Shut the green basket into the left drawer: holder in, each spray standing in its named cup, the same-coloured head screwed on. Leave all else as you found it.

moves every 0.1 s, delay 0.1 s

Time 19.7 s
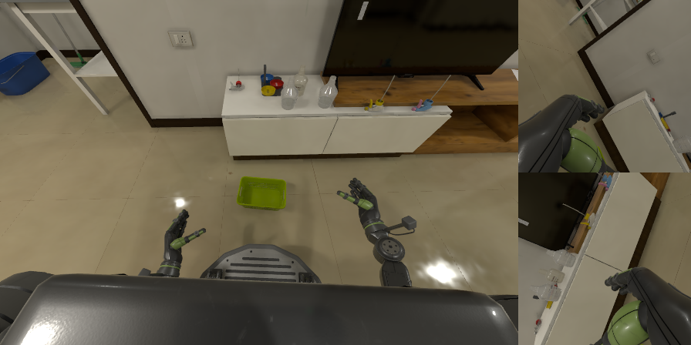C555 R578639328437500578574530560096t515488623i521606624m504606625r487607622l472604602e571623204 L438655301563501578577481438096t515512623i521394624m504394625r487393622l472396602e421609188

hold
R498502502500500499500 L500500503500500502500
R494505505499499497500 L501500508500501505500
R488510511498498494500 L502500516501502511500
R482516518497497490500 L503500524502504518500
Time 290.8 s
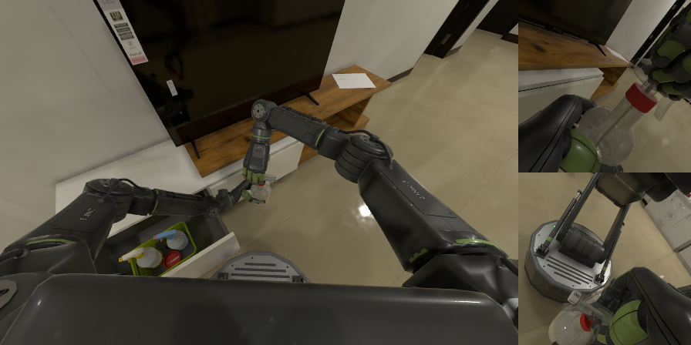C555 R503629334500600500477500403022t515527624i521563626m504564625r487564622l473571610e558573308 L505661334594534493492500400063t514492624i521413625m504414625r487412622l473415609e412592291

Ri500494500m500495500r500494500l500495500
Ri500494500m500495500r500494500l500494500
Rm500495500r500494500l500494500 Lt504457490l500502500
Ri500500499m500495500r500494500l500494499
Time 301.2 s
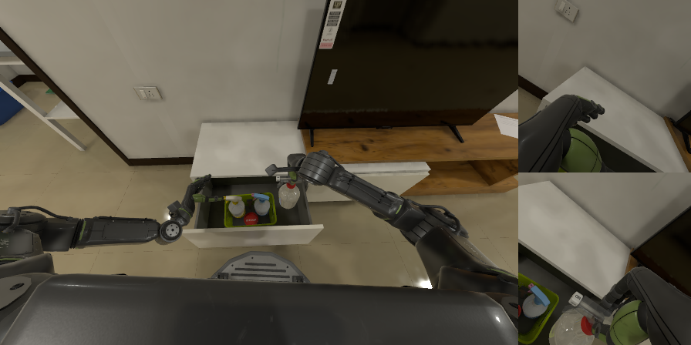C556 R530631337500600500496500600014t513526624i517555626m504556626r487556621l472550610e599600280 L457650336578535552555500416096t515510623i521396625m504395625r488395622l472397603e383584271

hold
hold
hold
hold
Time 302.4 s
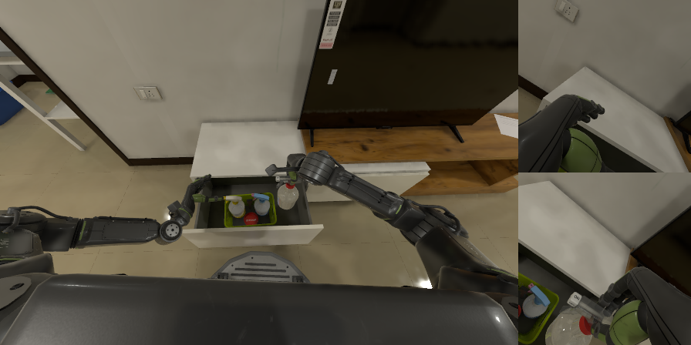C556 R530631337500600500496500600014t514526625i522554626m504555626r487556621l472550610e599600280 L457650336578535552555500417096t515510623i521396625m504395625r488395622l472397603e383584271

hold
hold
hold
hold
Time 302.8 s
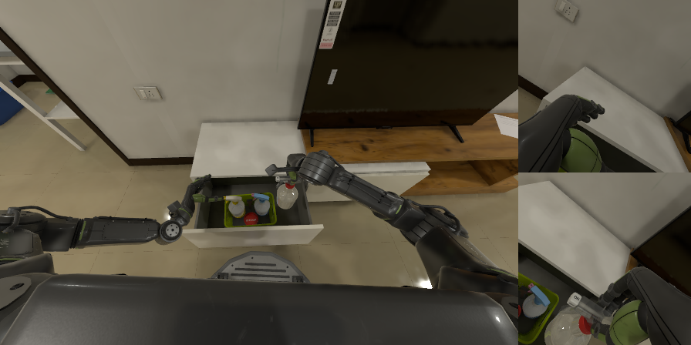C556 R530631337500600500496500600014t514526625i522555626m504555625r487556621l472550610e599600280 L457650336578535552555500417096t515510623i521396625m504395625r488395622l472397603e383584271

hold
hold
hold
hold
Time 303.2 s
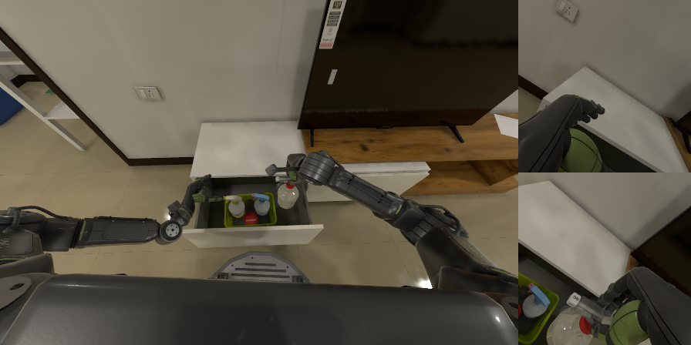C556 R530631337500600500496500600014t514526625i522555626m504555625r487556621l472550610e599600280 L457650336578535552555500417096t515510623i521396625m504395625r488395622l472397603e383584271

hold
hold
Rt503525492m500495498r501498499
hold
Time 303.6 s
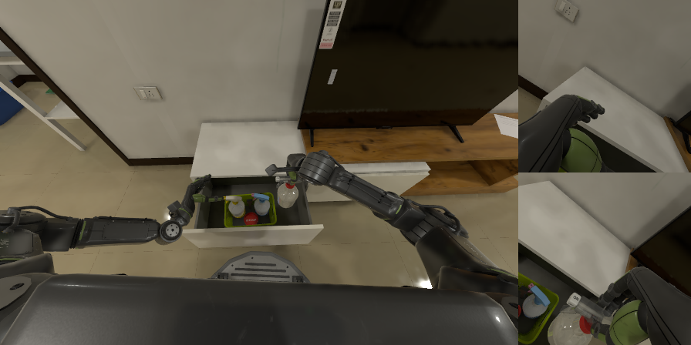C556 R530631337500600500496500600014t514526625i522555626m503555625r487556621l472550610e599600280 L457650336578535552555500417096t515510623i521396625m504395625r488395622l472397603e383584271

hold
hold
hold
hold
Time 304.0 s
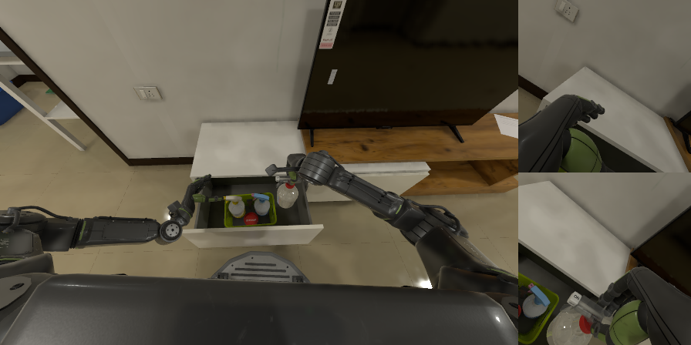C556 R530631337500600500496500600014t515526625i522555626m503556626r488556621l472550610e599600280 L457650336578535552555500417096t515510623i521396625m504395625r488395622l472397603e383584271

hold
hold
hold
hold
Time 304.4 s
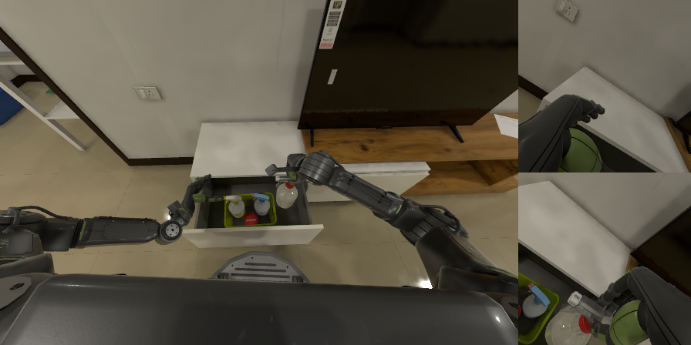C556 R530631337500600500496500600014t515526625i522555626m503556626r488556621l472550610e599600280 L457650336578535552555500417096t515510623i521396625m504395625r488395622l472397603e383584271

Rt503524493i498484494
hold
hold
Ri499483493
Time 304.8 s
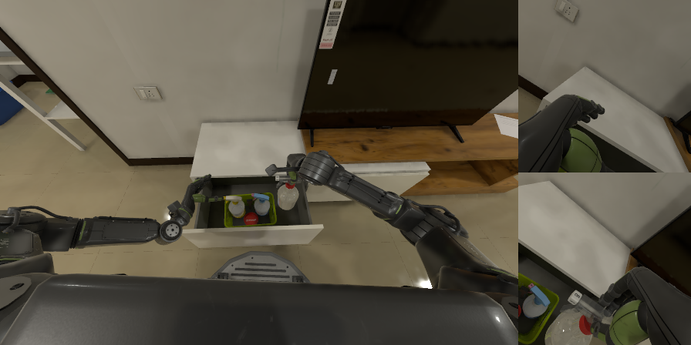C556 R530631337500600500496500600014t515527625i521556627m503556626r488556621l472550610e599600280 L457650336578535552555500417096t515510623i521396625m504395625r488395622l472397603e383584271

hold
hold
hold
hold
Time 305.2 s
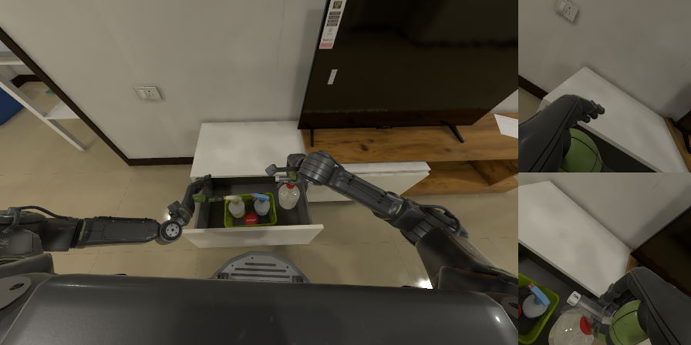C556 R530631337500600500496500600014t515526625i521555626m503556626r488556621l472550610e599600280 L457650336578535552555500417096t515510623i521396625m504395625r488395622l472397603e383584271

hold
hold
hold
hold
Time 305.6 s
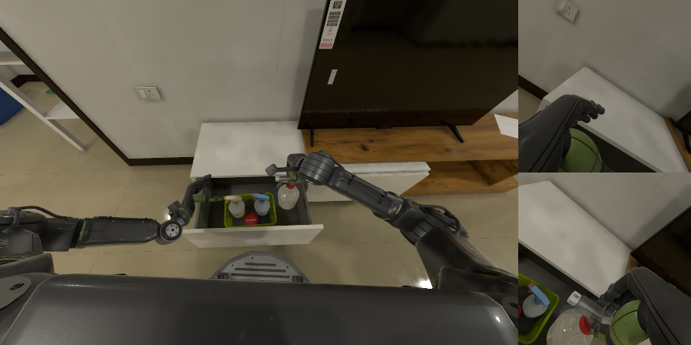C556 R530631337500600500496500600014t515526625i521555626m503556626r488556621l472550610e599600280 L457650336578535552555500417096t515510623i521396625m504395625r488395622l472397603e383584271

hold
hold
hold
hold
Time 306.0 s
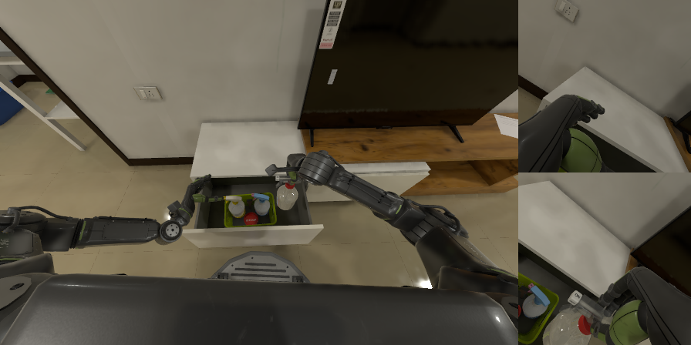C556 R530631337500600500496500600014t515526625i521555626m503556626r488556621l472550610e599600280 L457650336578535552555500417096t515510623i521396625m504395625r488395622l472397603e383584271

hold
hold
hold
hold
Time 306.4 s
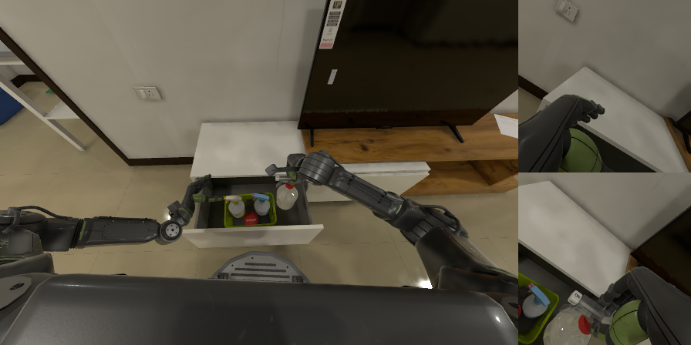C556 R530631337500600500496500600014t515526625i521555626m503556626r488556621l472550610e599600280 L457650336578535552555500417096t515510623i521396625m504395625r488395622l472397603e383584271

hold
Ri498482492
hold
hold
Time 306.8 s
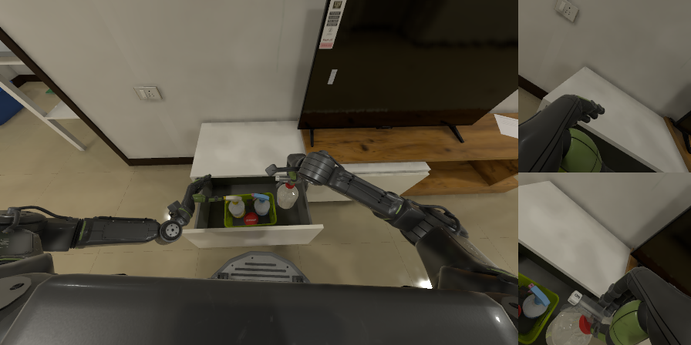C556 R530631337500600500496500600014t514526625i518556626m503555626r488555621l472550610e599600280 L457650336578535552555500417096t515510623i521396625m504395625r488395622l472397603e383584271

Rt502524493i501481492m501496499
hold
Ri503480492m501497499
hold
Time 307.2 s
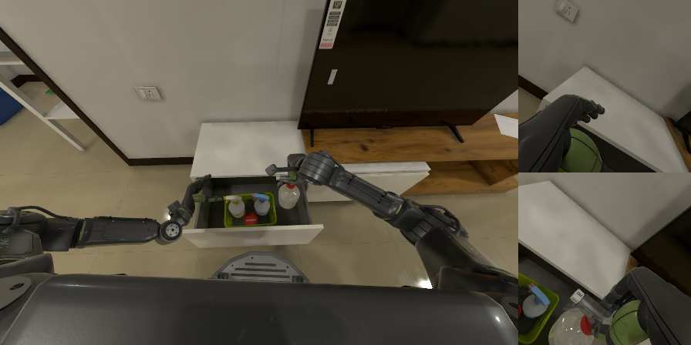C556 R530631337500600500496500600014t514526625i516555626m503555626r488555621l472550610e599600280 L457650336578535552555500417096t515510623i521396625m504395625r488395622l472397603e383584271

hold
Ri501482492m500496498
hold
Ri498484493
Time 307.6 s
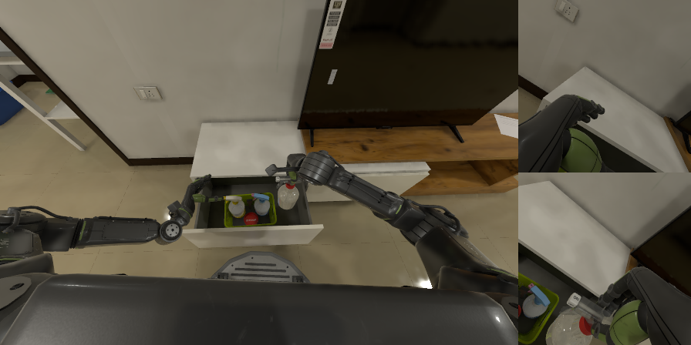C556 R530631337500600500496500600014t514525625i525553626m504556626r488557621l472550610e599600280 L457650336578535552555500417096t515510623i521396625m504395625r488395622l472397603e383584271

Rt503526492i494491496r500497499
hold
Ri496487494r501496498
Ri497484493
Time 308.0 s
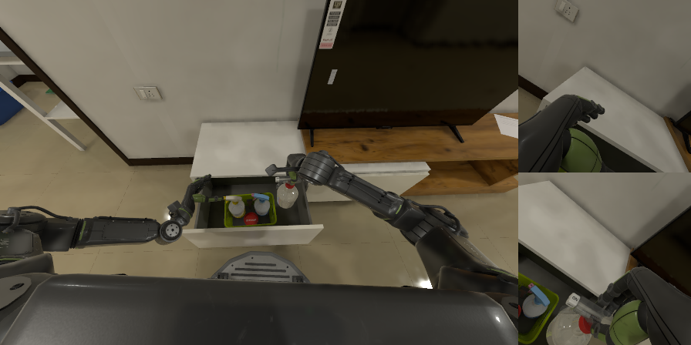C556 R530631337500600500496500600015t514526625i522555626m503556626r487557621l472550610e599600280 L457650336578535552555500417096t515510623i521396625m504395625r488395622l472397603e383584271

hold
Ri498482492r500498499
hold
R500499500
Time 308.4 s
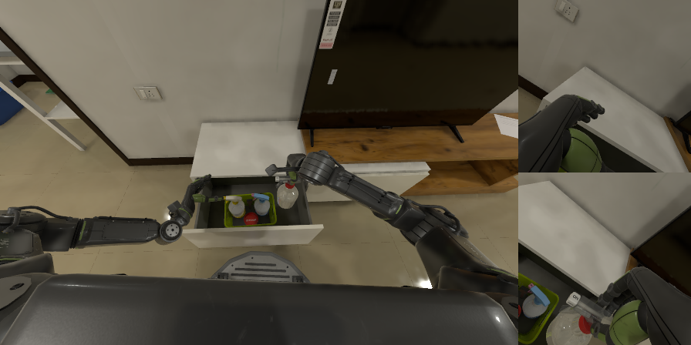C556 R530631337500600500496500600014t515526625i524555626m503556626r488557621l472550610e599600280 L457650336578535552555500417096t515510623i521396625m504395625r488395622l472397603e383584271

R497499500t503524493i495484493
R494500500
R488500501
R481500502i499482492
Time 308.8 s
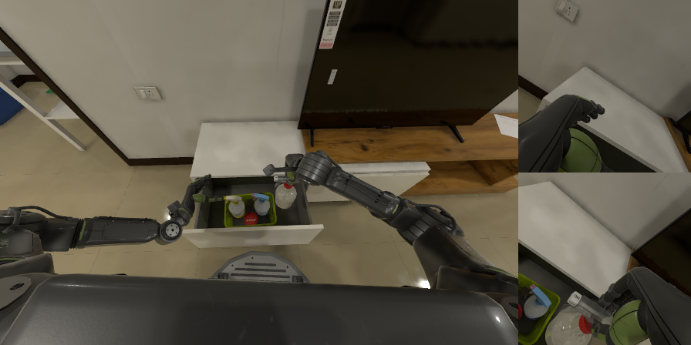C556 R528631337500600500496500600014t514526625i520555626m503556626r488556621l472550610e598601281 L457650336578535552555500417096t515510623i521396625m504395625r488395622l472397603e383584271

R473500503
R467500504
R461501504
R459502504
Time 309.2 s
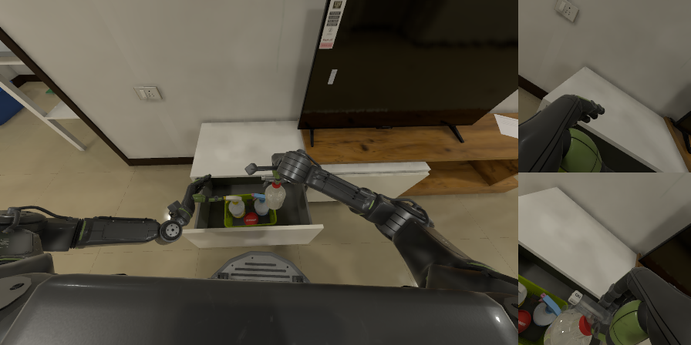C556 R513632338500600500496500600014t514526625i520555626m503555626r488555620l472550610e583604287 L457650336578535552555500417096t515510623i521396625m504395625r488395622l472397603e383584271

R459504504i500481492r500500501e463502514
R462506504e466500511
R468513503e472502505
R475520502r500498499
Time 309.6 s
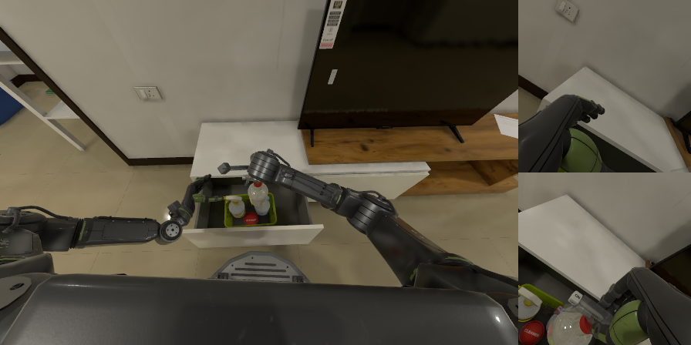C555 R494635339500600500497500600014t514526625i519555626m503555626r488556621l472550610e567606290 L453650336579535551554500416096t515510623i521396625m504395625r488395622l472397603e379585271

R483527502
R489534501
R495540500
R498544499r500500501
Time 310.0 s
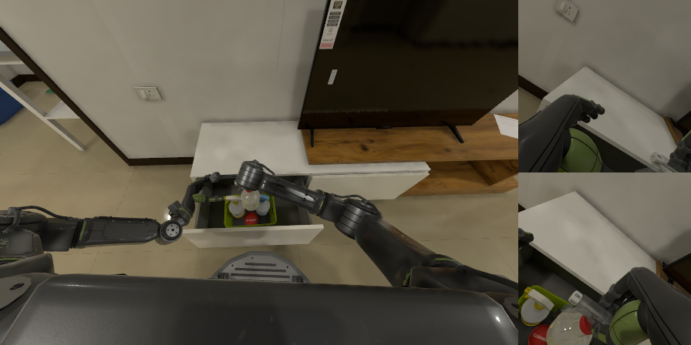C555 R487649340501600500497500600014t514526625i519555626m503555626r488555621l472550610e560609288 L453650336579535551554500416096t515510623i521396625m504395625r488395622l472397603e379585271

R500545500e497509489
R501545499e496508491
R501543499r500498499e494508491
R500539500e492507491
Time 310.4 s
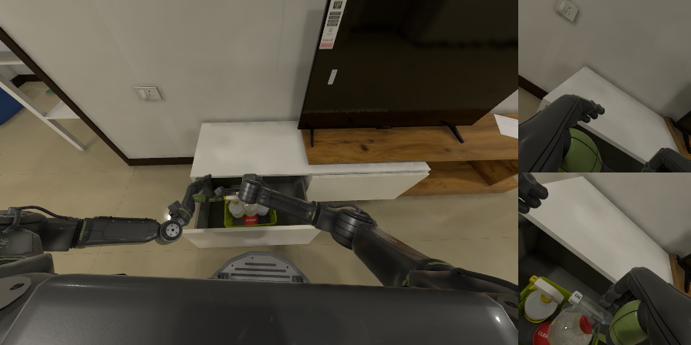C555 R487670340501600500497500600014t514526625i519555626m503555626r488555622l472550610e558613283 L453650336579535551554500416096t515510623i521396625m504395625r488395622l472397603e379585271

R500536500e490506492
R501531499e490504494
R501527499
R500522500
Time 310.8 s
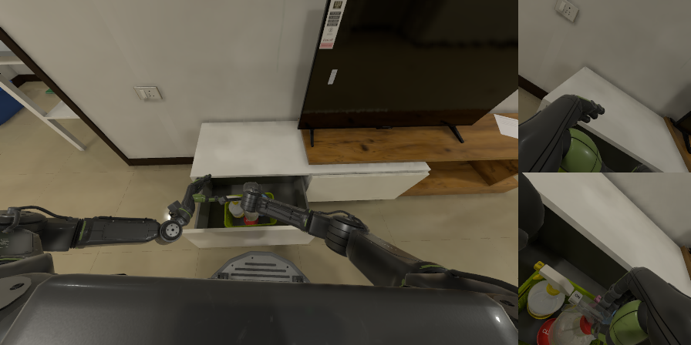C555 R487687340500600500497500600014t514526625i519555626m503555626r487555621l472550610e552616279 L453650336579535551554500416096t515510623i521396625m504395625r488395622l472397603e379584271

R500517500
R500513500
R501508500
R500504500
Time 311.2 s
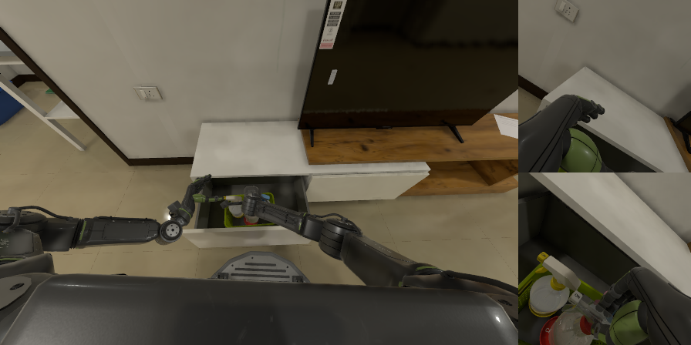C555 R487694340500600500497500600014t514526625i519555626m503555626r487555621l472550610e549617278 L453650336579535551554500416096t515510623i521396625m504395625r488395622l472397603e379585271

R500501500
hold
hold
hold
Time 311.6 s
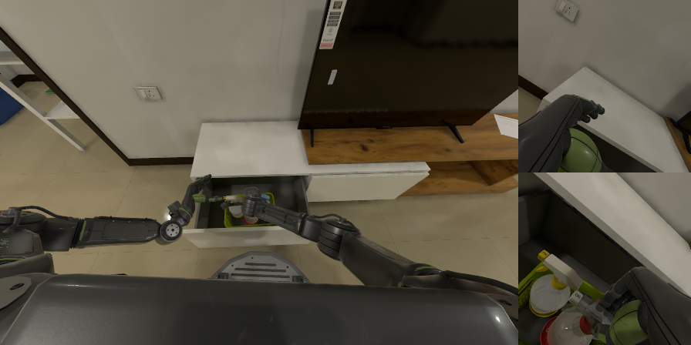C555 R487695340500600500497500600014t514526625i519555626m503555626r487555621l472550610e548617278 L453650336579535551554500416096t515510623i521396625m504395625r488395622l472397603e379585271

Rt504524493r500500501
hold
hold
Rr500496498
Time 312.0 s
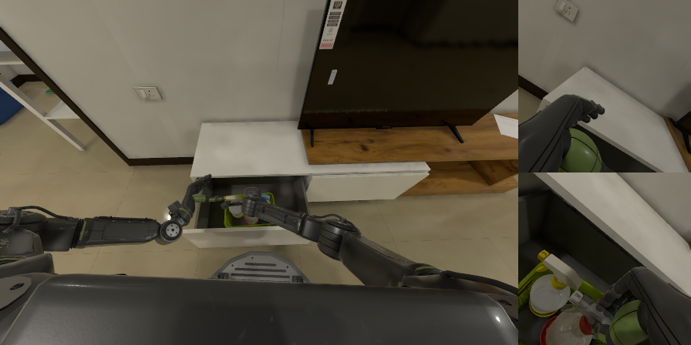C555 R487695340500600500497500600014t514526625i519555626m503555626r487555622l472550610e548617278 L453650336579535551554500416096t515510623i521396625m504395625r488395622l472397603e379585271

hold
hold
Rr501498500
hold
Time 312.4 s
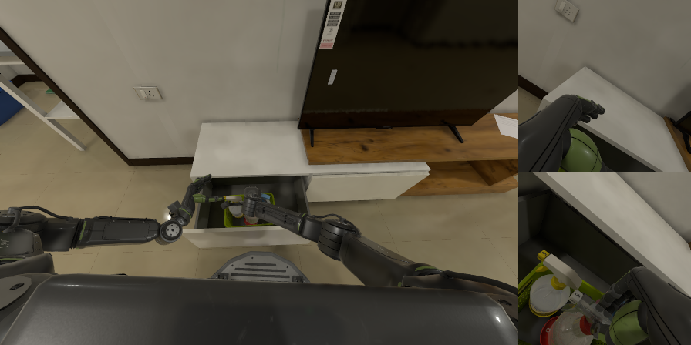C555 R487695340500600500497500600014t514526625i519555626m503555626r487553621l472550610e548617278 L453650336579535551554500416096t515510623i521396625m504395625r488395622l472397603e379585271

hold
hold
hold
hold
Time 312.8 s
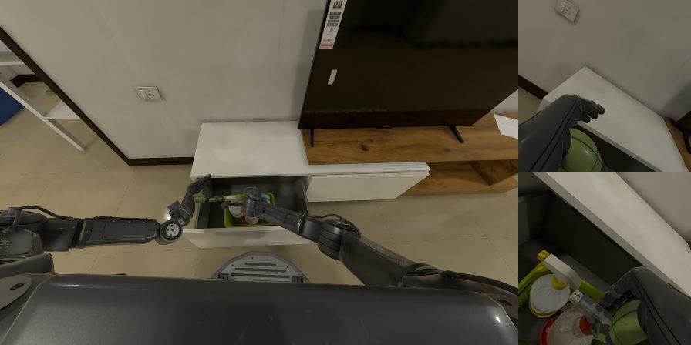C555 R487695340500600500497500600014t515526625i519555626m503555626r488553622l472550610e548617278 L453650336579535551554500416096t515510623i521396625m504395625r488395622l472397603e379585271

hold
hold
hold
hold
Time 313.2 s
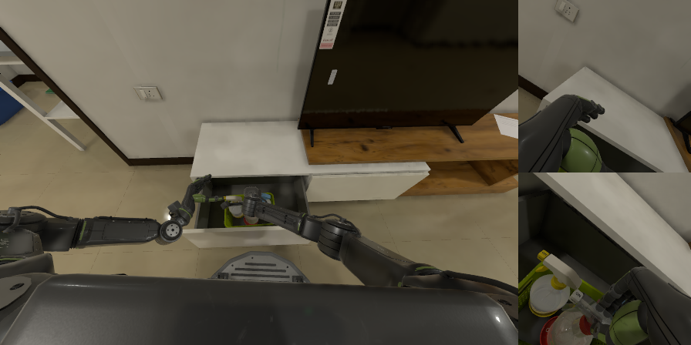C555 R487695340500600500497500600014t515526625i519555626m503555626r488553622l472550610e548617278 L453650336579535551554500416096t515510623i521396625m504395625r488395622l472397603e379585271

hold
hold
R501500500
R500501500500499501500
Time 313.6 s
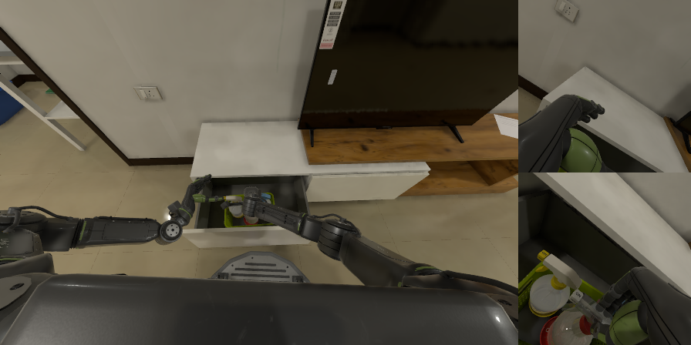C555 R487695340500600500497500600014t515526625i519555626m503555626r488553622l472550610e548617278 L453650336579535551554500416096t515510623i521396625m504395625r488395622l472397603e379585271

R500503500500498500500
R500506500500497500500
R500508500500497500500e497498503
R500510499500498500500e496497504
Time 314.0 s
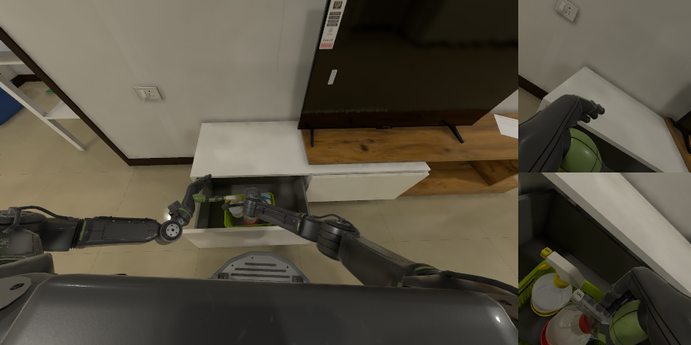C555 R487698340500600500493500600014t515526625i519555626m503555626r488553622l472550610e547616278 L453650336579535551554500416096t515510623i521396625m504395625r488395622l472397603e379585271

R500510500e494498503
R500510499e493498502
R503511498t502524493m501498499r499500500
R505513498
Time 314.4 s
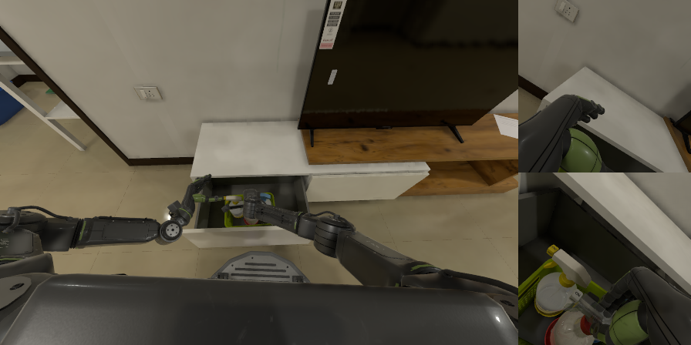C555 R488699340499600501491499600014t515526625i519555626m503554625r488553622l472550610e548614280 L456649335579534551555500416096t515510623i521396625m504395625r488395622l472397603e382584271

R506514497
Rt502526491i501485494m500494497r501497499
R510513498
hold
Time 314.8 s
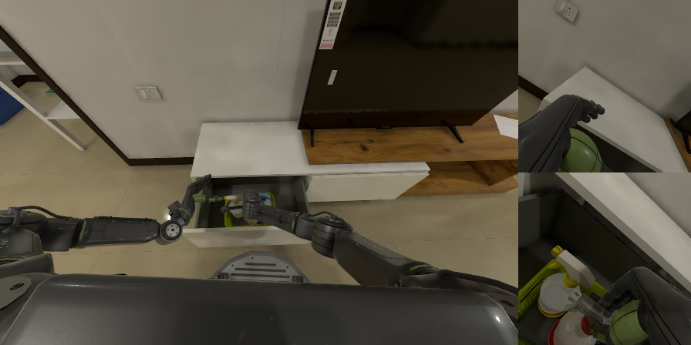C555 R487700340499600501491499600014t516526625i521555626m504554625r488552621l472550610e547614280 L456649336579534551555500416096t515510623i521396625m504395625r488395622l472397603e382584271

hold
hold
hold
R510511499499500498500
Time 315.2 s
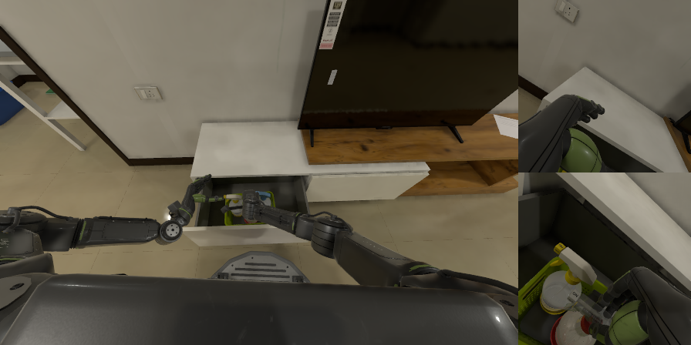C555 R487700340499600501491499600014t517525624i522554626m503553624r488551621l472550610e547615280 L456649336579534551555500416096t515510623i521396625m504395625r488395622l472397603e382584271

R511511500499499498500
R512510501500498498500
R512510502500497498500
R511511502499497498500
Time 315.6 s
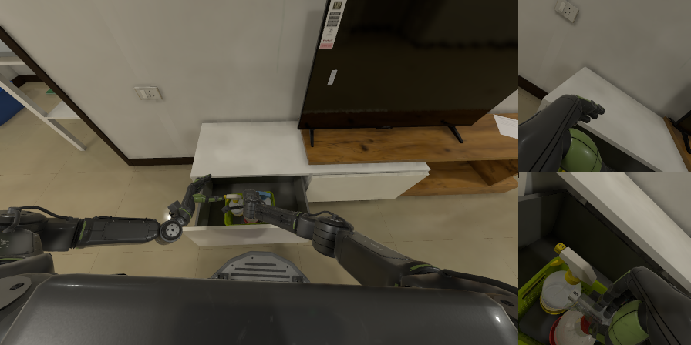C555 R487700341499600501488499599014t517525624i522554626m503553624r488551621l472550610e547614280 L456649336579534551555500416096t515510623i521396625m504395625r488395622l472397603e382584271

R511511501499498499500
R511511500
hold
hold
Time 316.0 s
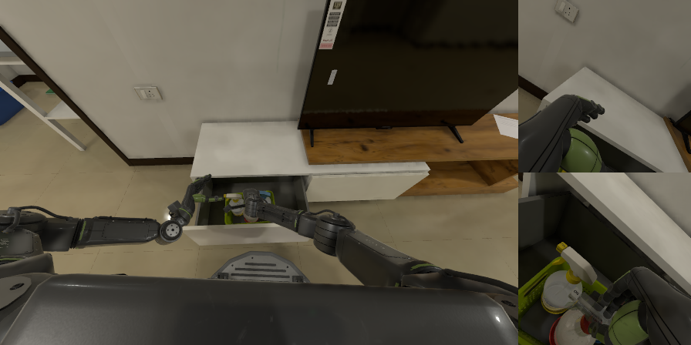C555 R487700342498600501485499599014t518525624i522555626m503552624r488550621l472550610e548614281 L456649336579534551555500416096t515510623i521396625m504395625r488395622l472397603e382584271

hold
hold
hold
hold
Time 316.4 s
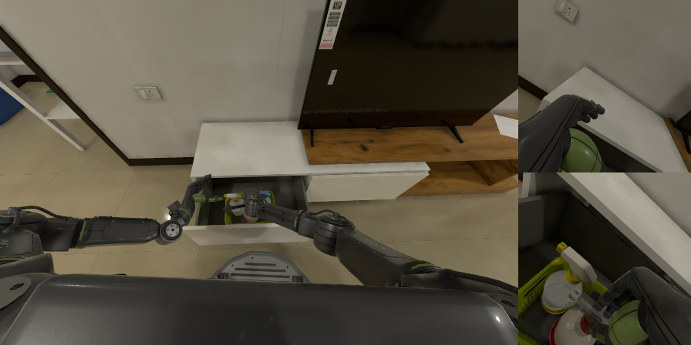C555 R487700342498600501485499599014t518525624i522555626m503552624r488550621l472550610e548614281 L456649336579534551555500416096t515510623i521396625m504395625r488395622l472397603e382584271

hold
hold
hold
hold
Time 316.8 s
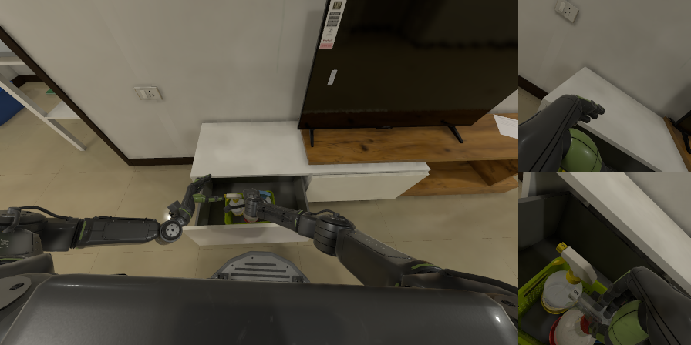C555 R487700342498600501485499599014t518525624i522555626m503552624r488550621l472550610e548614281 L456649336579534551555500416096t515510623i521396625m504395625r488395622l472397603e382584271

hold
hold
hold
hold
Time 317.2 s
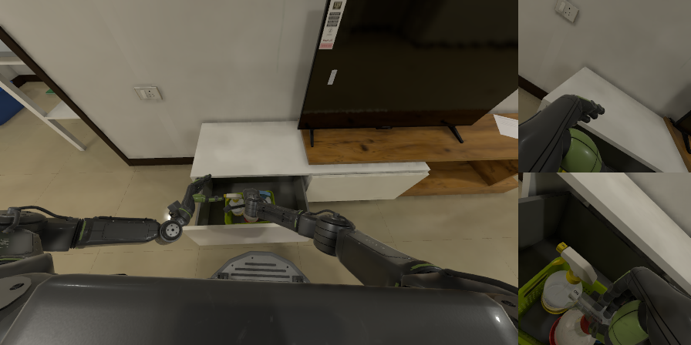C555 R487700342498600501485499599014t518525624i522555626m503552624r488550621l472550610e548614281 L456649336579534551555500416096t515510623i521396625m504395625r488395622l472397603e382584271

hold
hold
hold
hold
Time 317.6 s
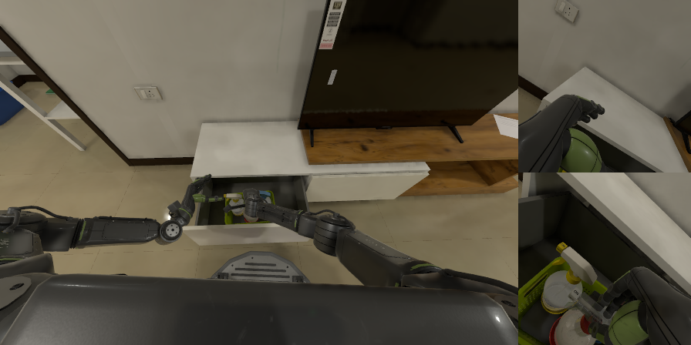C555 R487700342498600501485499599014t518525624i522555626m503552624r488550621l472550610e548614281 L456649336579534551555500416096t515510623i521396625m504395625r488395622l472397603e382584271

hold
hold
hold
hold
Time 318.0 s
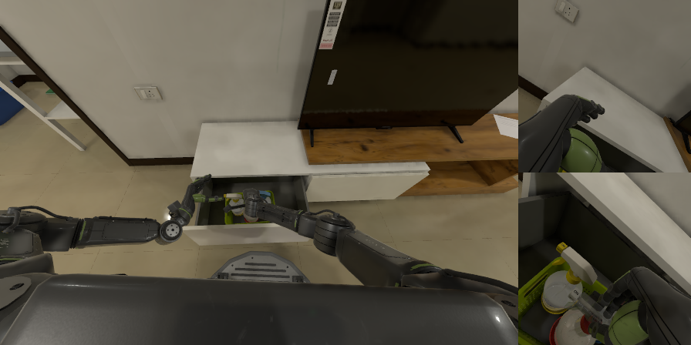C555 R487700342498600501485499599014t518525624i522555626m503552624r488550621l472550610e548614281 L456649336579534551555500416096t515510623i521396625m504395625r488395622l472397603e382584271

hold
hold
hold
hold
